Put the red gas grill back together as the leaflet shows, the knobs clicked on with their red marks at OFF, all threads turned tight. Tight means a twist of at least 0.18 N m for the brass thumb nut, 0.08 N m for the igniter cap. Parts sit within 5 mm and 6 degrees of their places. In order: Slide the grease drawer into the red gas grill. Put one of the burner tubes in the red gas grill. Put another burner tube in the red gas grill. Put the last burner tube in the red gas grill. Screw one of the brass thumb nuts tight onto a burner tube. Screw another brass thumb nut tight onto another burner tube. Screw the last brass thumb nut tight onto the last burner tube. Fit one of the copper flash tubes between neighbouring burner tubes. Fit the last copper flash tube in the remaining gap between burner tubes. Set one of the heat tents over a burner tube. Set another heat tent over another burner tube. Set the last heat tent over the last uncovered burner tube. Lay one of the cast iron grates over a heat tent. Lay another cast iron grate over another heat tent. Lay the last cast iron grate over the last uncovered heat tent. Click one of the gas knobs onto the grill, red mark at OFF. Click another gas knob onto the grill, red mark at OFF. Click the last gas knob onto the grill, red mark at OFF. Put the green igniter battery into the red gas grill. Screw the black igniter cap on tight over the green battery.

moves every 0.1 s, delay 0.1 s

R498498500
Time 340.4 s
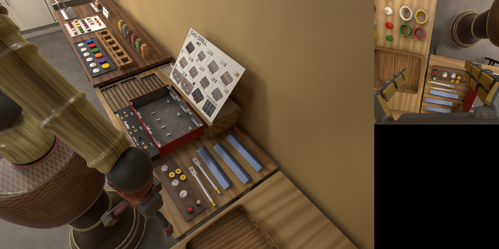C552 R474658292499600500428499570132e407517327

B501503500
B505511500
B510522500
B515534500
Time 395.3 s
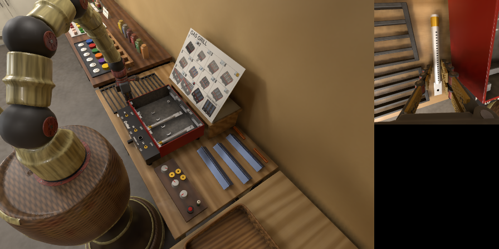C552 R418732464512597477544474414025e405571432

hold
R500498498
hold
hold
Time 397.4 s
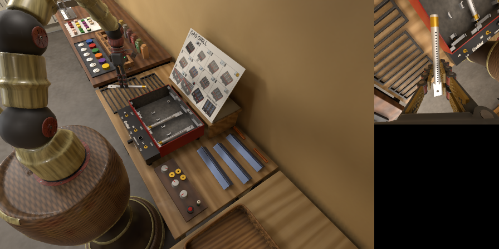C552 R416691473497597475489474404017e408546420

R532486485500541500500
R532491484500541500500
R531494485500541500500
R531495484499541499500
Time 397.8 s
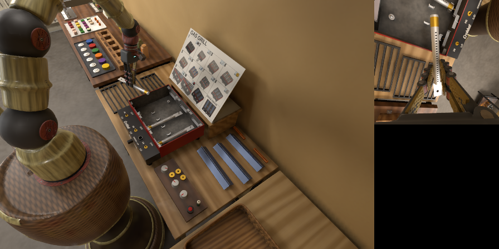C552 R428686468483597480439474425017e419541413

R531496484499541499500
R532496484500540500500
R532497484500540500500
R533498484500540500500
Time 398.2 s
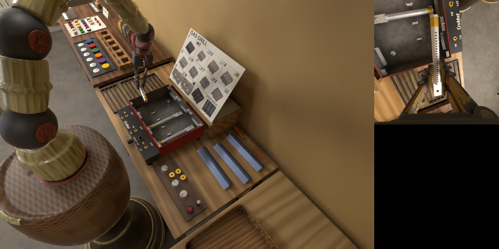C552 R441685462475597492408474470017e428538406

R533502485500541499500
R532509487500541499500
R529516489500540500500
R520527494500539500500
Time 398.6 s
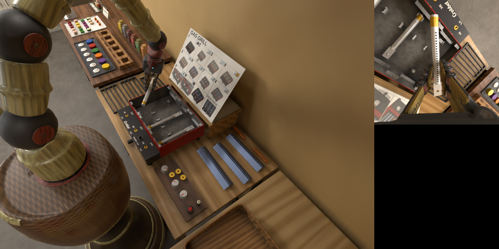C552 R454686457475597506407474525017e436536399

R511534501500538500500
R501537504500534499500
R497533506501529499500
R495526505501521499500
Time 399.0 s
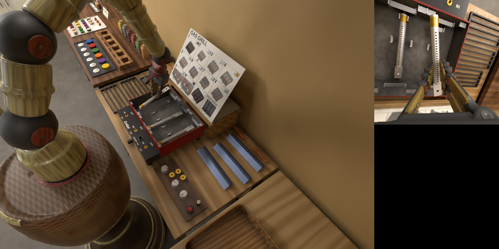C552 R460699457481597517432474568017e441542400

R496518503501514500500
R498509501500507500500
hold
hold
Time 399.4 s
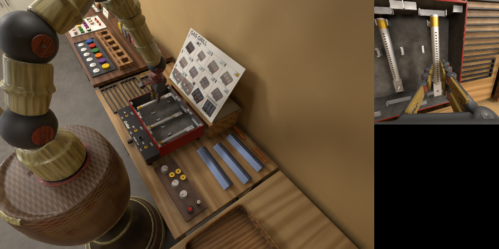C552 R458708459487597521449475582017e441547404

hold
R499498499
hold
R499498499
R499498499
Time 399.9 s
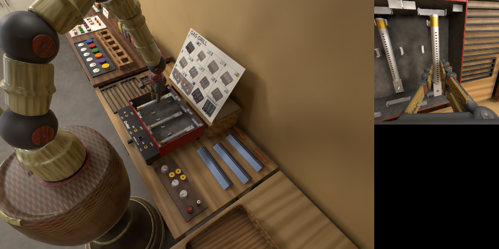C552 R458708459487597521449475582017e441548404

hold
hold
hold
R499500499501500501500
R499503499
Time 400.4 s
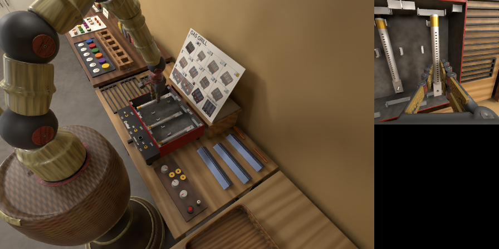C552 R458708459487597521449475582017e441548404

R498509498
R498512497
R498512497
R499509498
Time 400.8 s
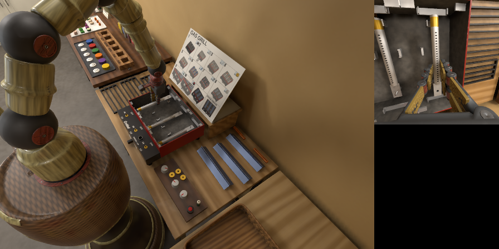C552 R458713459486597522449474582017e442551405

R499506497
R499503498
hold
hold
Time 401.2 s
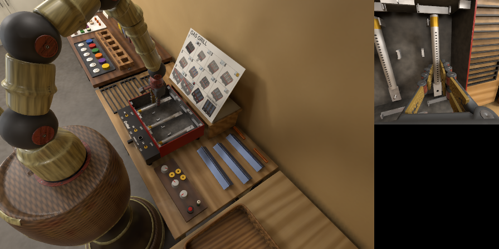C552 R457716459486597522449474582017e442553406

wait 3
R500498498
R501498497
hold
hold
Re504499509
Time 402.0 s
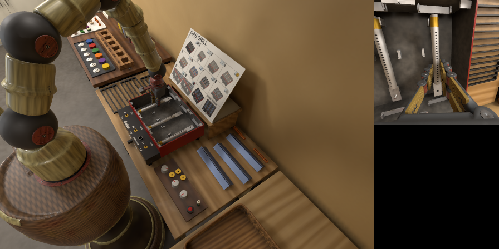C552 R457716459486597522449474582017e443553406

hold
hold
R499499500
R499500500
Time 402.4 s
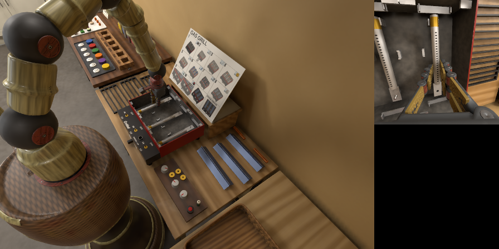C552 R457716459486597522449474582017e443553407

R499504499
R499508498
R499509498
R500507498
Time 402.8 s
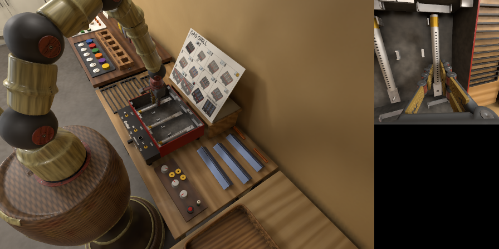C552 R457718459486597522449474582017e443555408

R500503499
R500501498
hold
hold
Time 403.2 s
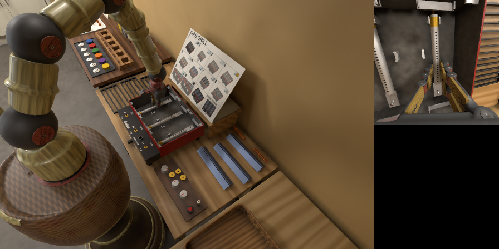C552 R457720459486597522449474582017e444557409

R500499499500501500511
hold
hold
hold
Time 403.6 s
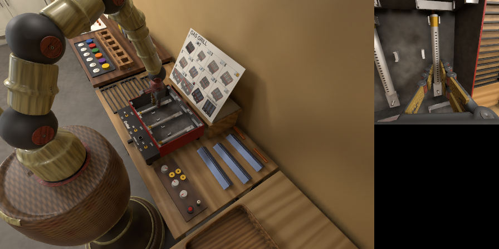C552 R457720459486597522449474582017e444557409

hold
hold
hold
hold
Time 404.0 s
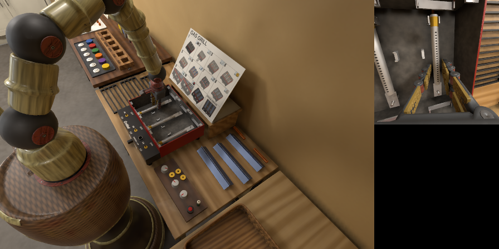C552 R457721459486597522450474582028e444557409

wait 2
R501489496
R502479493
R505472489501503499500
R507475481500506499512
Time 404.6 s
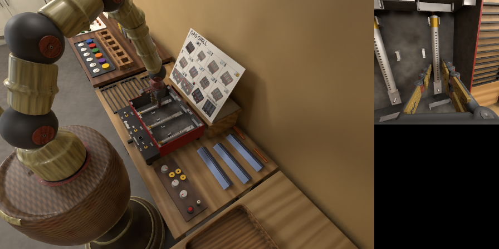C552 R458717459486597522450474582028e443554407

R514478468499513499500
R521481455497520500500
R525483442496527500500
R527485436496532499500
